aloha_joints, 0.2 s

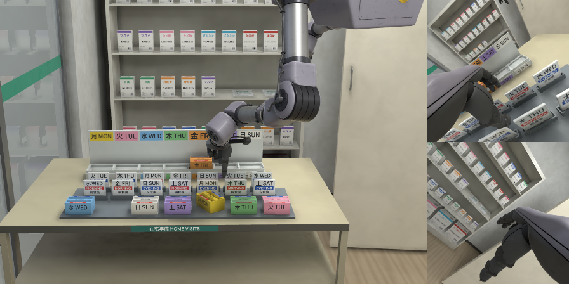R joints 65 13 7 124 25 -123, 768 -443 308, 25 -39 -89, 82 -40 41, 96, tips 15 -12 123, 26 105 124, 5 106 125, -16 106 122, -40 102 103. L joints -27 11 105 45 -37 -47, 315 250 110, 17 -11 -98, -85 48 -20, 65, tips 15 -7 125, 24 -87 126, 5 -87 126, -11 -40 66, -27 -37 59. Torso joints 805. Base. Camera -1065 1106 700, 82 -49 -30, -51 -86 0
[-0.477, 0.200, 1.824, 0.781, -0.648, -0.813, 0.67, 0.015, -0.007, 0.125, 0.024, -0.087, 0.126, 0.005, -0.087, 0.126, -0.011, -0.040, 0.066, -0.027, -0.037, 0.059, 1.138, 0.227, 0.120, 2.166, 0.439, -2.146, 1.00, 0.015, -0.012, 0.123, 0.026, 0.105, 0.124, 0.005, 0.106, 0.125, -0.016, 0.106, 0.122, -0.040, 0.102, 0.103, 0.805, 0.000, 0.000, 0.000]

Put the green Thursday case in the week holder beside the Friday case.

[-0.618, 0.239, 1.866, 0.874, -0.552, -0.897, 0.68, 0.015, -0.007, 0.125, 0.024, -0.087, 0.126, 0.005, -0.087, 0.126, -0.011, -0.040, 0.065, -0.027, -0.037, 0.059, 1.138, 0.226, 0.118, 2.161, 0.439, -2.141, 1.00, 0.015, -0.012, 0.123, 0.026, 0.105, 0.124, 0.005, 0.106, 0.125, -0.016, 0.106, 0.122, -0.040, 0.102, 0.103, 0.805, 0.000, 0.000, 0.000]
